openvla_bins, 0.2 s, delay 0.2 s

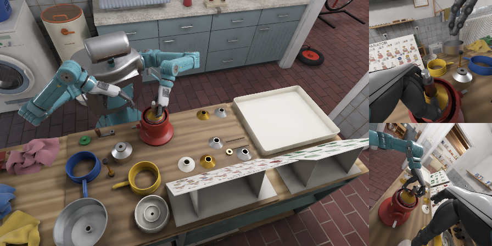R -278 -75 897, 13 61 78, 99 -4 -13, 96, tips 15 -12 123, 21 106 124, 4 106 125. L -149 -53 1029, -51 64 58, -30 -76 58, 26, tips 16 -19 107, 16 -76 107, 6 -44 75. Base. Camera 1767, 4 -61 -79

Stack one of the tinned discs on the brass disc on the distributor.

128 128 128 128 128 128 255 128 128 128 128 128 128 128 128 128 131 112 108 128 128 128 69 128 128 128 128 128 128 128 128 128 128 128 128
